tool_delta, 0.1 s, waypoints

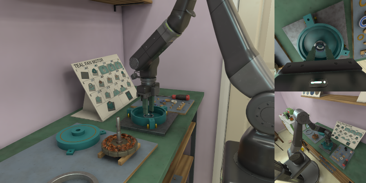R 41 347 876, -1 100 0, 63 0 77, 33. Base. Camera 403, -1 28 96, 100 3 0

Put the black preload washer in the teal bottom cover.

R499500513499500501467 B500500500
